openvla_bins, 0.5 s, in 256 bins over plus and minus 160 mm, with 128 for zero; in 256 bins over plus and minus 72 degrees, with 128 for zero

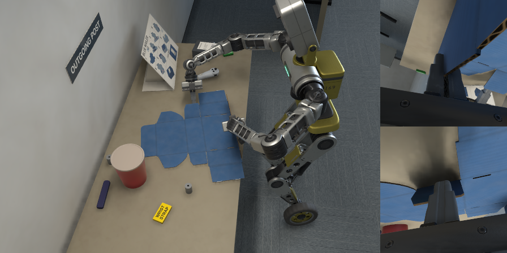R 21 -130 2094, 11 97 20, 99 -11 -1, 0. L 218 -17 1929, 8 -8 99, -97 21 10, 3. Base. Camera 1501, -8 -67 -73

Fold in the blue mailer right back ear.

130 155 82 127 128 128 0 137 127 129 126 118 138 0 128 128 128
